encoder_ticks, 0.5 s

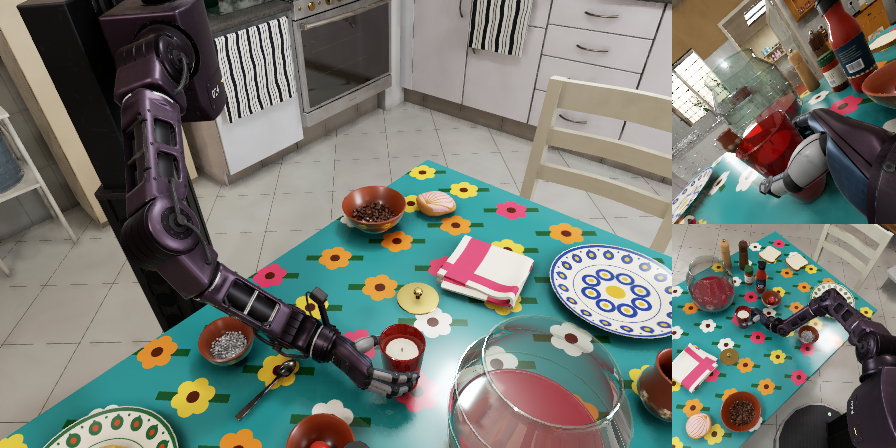R joints 16 65 -67 71 117 52 58, 471 -493 57, 96 22 -18, 22 -98 0, 62, tips 13 2 104, 18 77 106, 3 76 105, -11 75 103, -23 74 92. Torso joints 688. Camera 417 -933 693, -6 78 -62, 100 2 -8
2226,2783,1284,2859,3380,2635,2712,62,13,2,104,18,77,106,3,76,105,-11,75,103,-23,74,92,688

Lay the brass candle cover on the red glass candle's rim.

2174,2951,1283,3070,3484,2641,2614,81,13,-12,103,18,89,104,3,91,105,-11,90,102,-23,87,86,688
